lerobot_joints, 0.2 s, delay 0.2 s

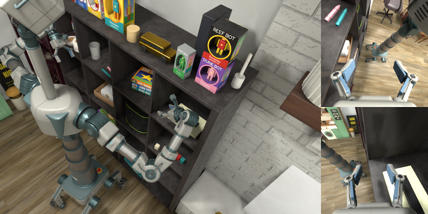R joints -8 66 56 106 -56 105 -45, 312 -451 1266, 35 72 -60, 92 -39 7, 65. L joints 60 76 -32 116 -46 99 -37, 318 280 1245, -18 -62 -76, -98 3 21, 96. Torso joints 454. Base. Camera -418 -743 2209, 59 26 -76, 51 -85 10
{"right_j1.pos": -8.5, "right_j2.pos": 66.4, "right_j3.pos": 56.1, "right_j4.pos": 106.1, "right_j5.pos": -56.0, "right_j6.pos": 105.1, "right_j7.pos": -45.4, "right_grip.pos": 68, "left_j1.pos": 60.4, "left_j2.pos": 76.0, "left_j3.pos": -31.7, "left_j4.pos": 115.9, "left_j5.pos": -45.9, "left_j6.pos": 99.1, "left_j7.pos": -36.9, "left_grip.pos": 100, "t1.pos": 454.4, "forward.pos": 0.0, "left.pos": 0.0, "turn_left.pos": 0.0}

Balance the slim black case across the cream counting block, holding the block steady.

{"right_j1.pos": -9.6, "right_j2.pos": 74.3, "right_j3.pos": 47.3, "right_j4.pos": 99.8, "right_j5.pos": -58.9, "right_j6.pos": 106.7, "right_j7.pos": -55.5, "right_grip.pos": 68, "left_j1.pos": 41.0, "left_j2.pos": 80.3, "left_j3.pos": -34.7, "left_j4.pos": 119.8, "left_j5.pos": -42.6, "left_j6.pos": 75.9, "left_j7.pos": -53.4, "left_grip.pos": 100, "t1.pos": 454.7, "forward.pos": 0.0, "left.pos": -0.2, "turn_left.pos": 0.0}
